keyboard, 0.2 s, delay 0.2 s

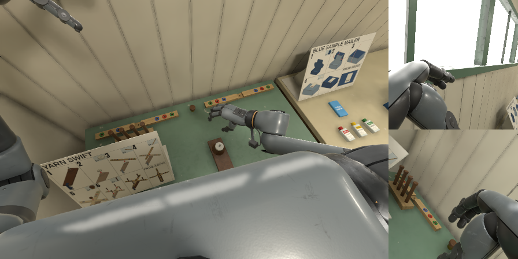R 99 564 302, -35 93 12, -73 -36 58, 54, tips 17 11 124, 27 82 125, 6 82 124, -16 82 121. L -224 154 366, 81 57 14, -14 43 -89, 96, tips 17 13 122, 29 -106 123, 6 -107 125, -18 -107 121. Base. Head -14 64. Camera 792, 0 90 44, 100 0 0

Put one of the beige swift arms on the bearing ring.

R> a34 r6 w29
